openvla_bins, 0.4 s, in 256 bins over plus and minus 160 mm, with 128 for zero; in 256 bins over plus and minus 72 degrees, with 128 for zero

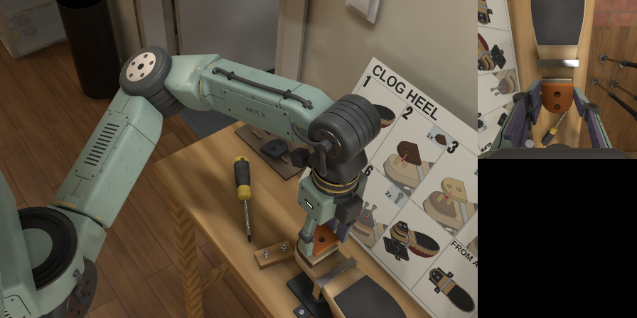R 133 123 864, 0 65 76, -82 44 -37, 50. Base. Camera 1691, 0 -66 -75

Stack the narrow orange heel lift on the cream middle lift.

128 130 131 128 127 127 91 128 128 128
